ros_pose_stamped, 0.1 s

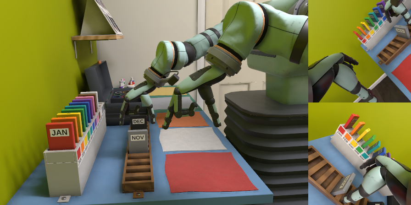R 499 152 120, 0 -1 -100, 100 -1 0, 51, tips 12 -4 105, 13 83 105, 5 36 62. L 390 371 182, 0 0 -100, -100 0 0, 61, tips 13 11 103, 13 -89 104, 5 -37 62. Base. Camera 480 829 345, -4 -97 -25, -100 5 -3
right_pose: {position: {x: 0.4989, y: 0.1516, z: 0.1198}, orientation: {x: 0.711, y: 0.703, z: -0.002, w: 0.003}}
right_gripper: {position: 0.0509}
right_thumb: {thumb_x: 0.0123, thumb_y: -0.0039, thumb_z: 0.1045}
right_index: {index_x: 0.0128, index_y: 0.0828, index_z: 0.1053}
right_middle: {middle_x: 0.0054, middle_y: 0.0364, middle_z: 0.0622}
left_pose: {position: {x: 0.3896, y: 0.3707, z: 0.1823}, orientation: {x: -0.707, y: 0.708, z: 0.001, w: 0.002}}
left_gripper: {position: 0.0610}
left_thumb: {thumb_x: 0.0126, thumb_y: 0.0105, thumb_z: 0.1032}
left_index: {index_x: 0.0128, index_y: -0.0892, index_z: 0.1038}
left_middle: {middle_x: 0.0054, middle_y: -0.0370, middle_z: 0.0621}
base: {forward: 0.0000, left: 0.0000, turn_left: 0.000}

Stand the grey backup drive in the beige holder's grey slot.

right_pose: {position: {x: 0.4983, y: 0.1515, z: 0.0960}, orientation: {x: 0.710, y: 0.704, z: 0.000, w: 0.001}}
right_gripper: {position: 0.0513}
right_thumb: {thumb_x: 0.0124, thumb_y: -0.0040, thumb_z: 0.1045}
right_index: {index_x: 0.0128, index_y: 0.0834, index_z: 0.1053}
right_middle: {middle_x: 0.0054, middle_y: 0.0365, middle_z: 0.0615}
left_pose: {position: {x: 0.3898, y: 0.3705, z: 0.1822}, orientation: {x: -0.707, y: 0.708, z: 0.001, w: 0.002}}
left_thumb: {thumb_x: 0.0125, thumb_y: 0.0106, thumb_z: 0.1035}
left_index: {index_x: 0.0123, index_y: -0.0892, index_z: 0.1038}
left_middle: {middle_x: 0.0054, middle_y: -0.0370, middle_z: 0.0622}
